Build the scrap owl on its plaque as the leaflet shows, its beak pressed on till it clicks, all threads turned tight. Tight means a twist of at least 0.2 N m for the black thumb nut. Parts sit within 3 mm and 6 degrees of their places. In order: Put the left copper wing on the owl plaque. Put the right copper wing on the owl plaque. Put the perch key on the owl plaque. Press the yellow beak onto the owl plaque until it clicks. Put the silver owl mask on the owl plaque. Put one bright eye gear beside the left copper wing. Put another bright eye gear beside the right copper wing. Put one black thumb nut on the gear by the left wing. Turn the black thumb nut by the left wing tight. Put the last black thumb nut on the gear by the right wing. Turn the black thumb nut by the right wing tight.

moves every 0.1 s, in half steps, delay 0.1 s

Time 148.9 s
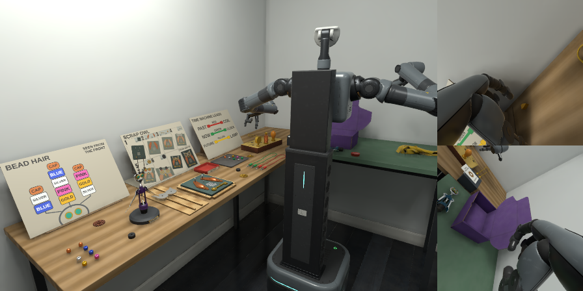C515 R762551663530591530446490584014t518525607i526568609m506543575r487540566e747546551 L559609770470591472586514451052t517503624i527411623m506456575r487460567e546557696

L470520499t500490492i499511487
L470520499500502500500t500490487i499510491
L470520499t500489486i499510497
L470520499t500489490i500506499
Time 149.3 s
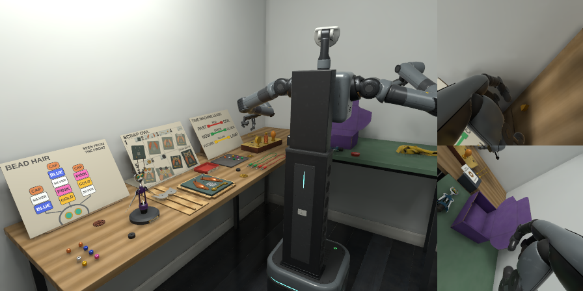C515 R763551663530591530446490584014t518525607i526568609m506543575r487540566e747546551 L552614770470591472586513451033t517490615i527425609m506456575r487460567e544557693

L470520499500500500500t500489495i500505500
L470522499t500493500i500501500
L470522499t500497499i499507498m500500499r500499499
L470522499500502500500t500501500i500502500m500499500r500499500
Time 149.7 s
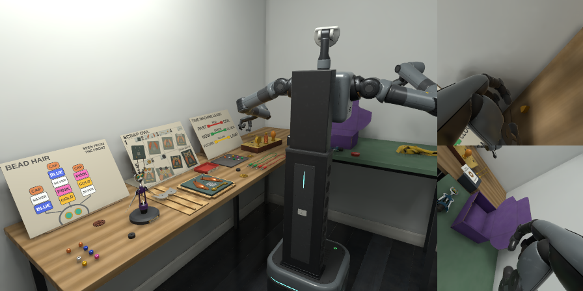C515 R762551663530591530446490584014t518525607i526568609m506543575r487540566e747546551 L545619769470591472586513451018t517479608i526431609m506456575r487460567e542557691

L472522498t500498499m500500501
L472522496500500500500t500497500i500498501m500500501
L472524496t501493498i500506497m500500499r500500499
L472524498t500499500i500499500m500500499r500501500
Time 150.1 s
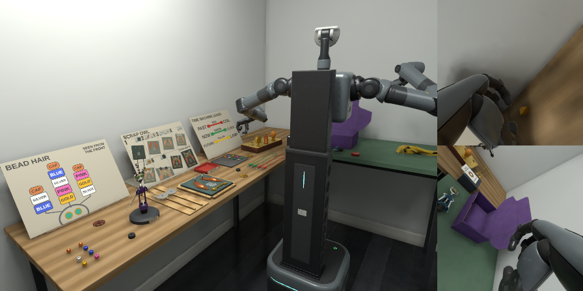C515 R762551663530591530446490584014t518525607i526568609m506543575r487540566e747546551 L539624769470591472586513450015t517476607i526433609m506456575r487459567e541557689

L473522500t500500501
L477520499t499501501m500500501e496496499
L481516499
L485510498
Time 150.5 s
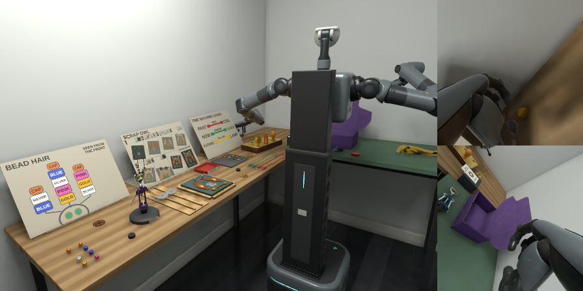C515 R762551663530591530446490584014t518525607i526568609m506543575r487540566e747546551 L533629768470591472586513450014t517475608i526432609m506456575r487460567e541557688

L491508498
L496504499
hold
hold
L496506501
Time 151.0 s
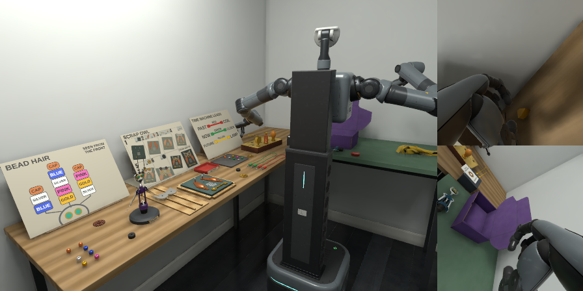C515 R762551663530591530446490584014t518525607i526568609m506543575r487540566e747546551 L531630768470591472586513450014t517475607i526432609m506456575r487460567e541557688

L490512501
L486518502
L486522502
L485522500
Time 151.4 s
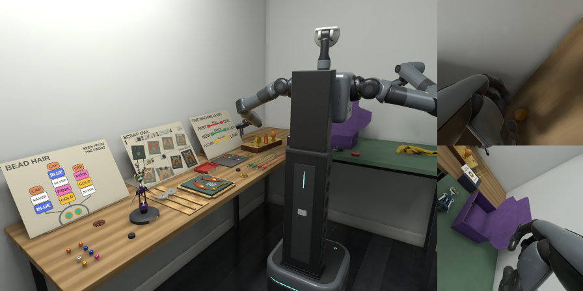C515 R762551663530591530446490584014t518525607i526568609m506543575r487540566e747546551 L529633769470591472586513450014t517475607i526432609m506456575r487460567e541558688

L487522498
L489520497
L493516496
L497510497
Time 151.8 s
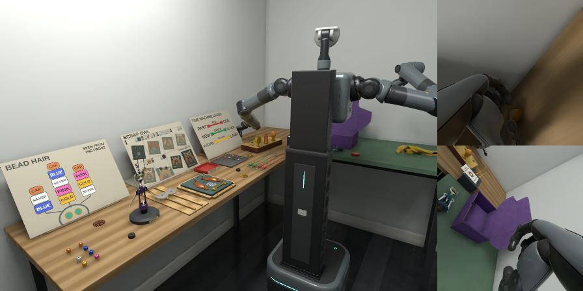C515 R762551663530591530446490584014t518525607i526568609m506543575r487540566e747546551 L526638768470591472586513450014t517475607i526432609m506456575r487460567e542560688

L499508496
L499504498
hold
Lt500497500i500503500
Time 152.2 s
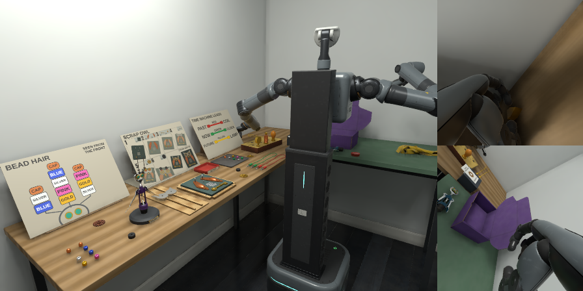C515 R762551663530591530446490584014t518525607i526568609m506543575r487540566e747546551 L526639768470591472586513450014t517475607i526432609m506456575r487460567e542561688

Lt500495500i499505500
hold
Li499505500
Li499505500
Lt500499500i499505500
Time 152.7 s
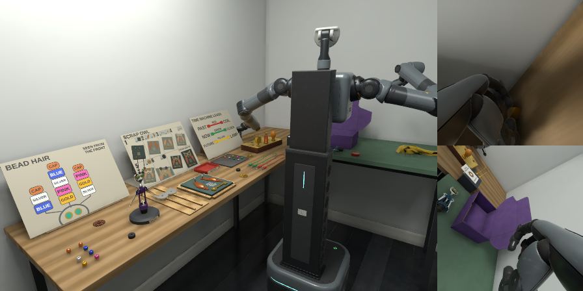C515 R762551663530591530446490584014t518525607i526568609m506543575r487540566e747546551 L526639768470591472586513450007t517470608i525437609m506456575r487460567e542561688

Lt500498500i499505500
Lt500501500i500501500
Lt501498498i500503498m500500498r500500499
Lt501495497i499505496m500500497r500500497
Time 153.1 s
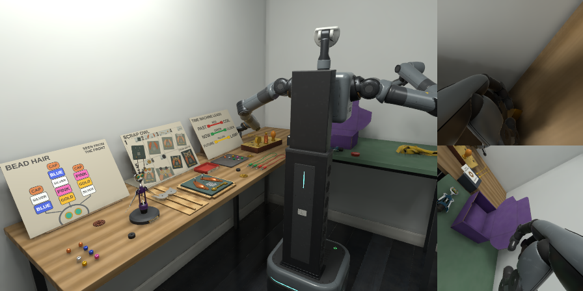C515 R762551663530591530446490584014t518525607i526568609m506543575r487540566e747546551 L526639768470591472586513450005t517470608i525441609m506456575r487460567e542561688

Lt501493497
Lt501492498i499507497m500500497r500500497
Lm500500497r500500497
Lm500500497r500500497
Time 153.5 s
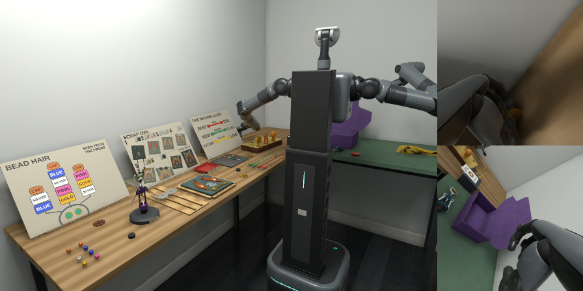C515 R762551663530591530446490584014t518525607i526568609m506543575r487540566e747546551 L526639768470591472586513450004t517469607i525442608m506456572r487460564e542561688

Lm500500497r500500497
L501498502i499508496m500500497r500500497
L506486506
L512470511m500500497r500499498
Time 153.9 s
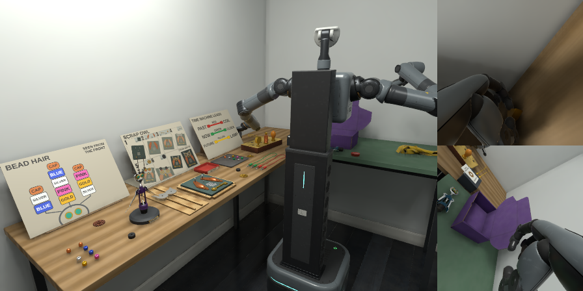C515 R762551663530591530446490584014t518525607i526568609m506543575r487540566e747546551 L526639768470591472586513450003t517469607i525442609m506456568r487460560e542561688

L526450515
L543436518
L562430512499506498500m500499498r500499499
L577430506498516492500e489472505
